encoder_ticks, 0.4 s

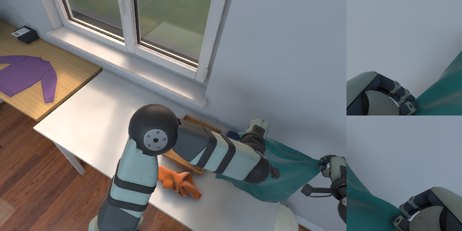R joints 119 49 88 116 69 31 -33, 569 -177 479, 46 2 -89, 88 9 46, 0, tips 18 40 101, 19 52 107, 8 49 106, -11 42 103. L joints 145 8 58 109 62 19 8, 559 37 480, 46 3 -89, -89 0 -46, 0, tips 17 -38 102, 19 -51 106, 7 -44 104, -10 -41 103. Torso joints 842. Base. Camera 100 112 1028, 53 28 -80, 54 -84 7
3404,2602,3052,3369,2836,2402,1673,0,18,40,101,19,52,107,8,49,106,-11,42,103,3695,2137,2705,3286,2755,2268,2138,0,17,-38,102,19,-51,106,7,-44,104,-10,-41,103,842,0,0,2048

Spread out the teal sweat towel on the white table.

3384,2515,3030,3227,2765,2419,1605,0,19,70,79,16,22,91,5,34,98,-11,42,103,3661,2179,2652,3196,2658,2287,1998,0,19,-71,79,15,-22,91,4,-34,98,-10,-41,103,842,0,0,2048
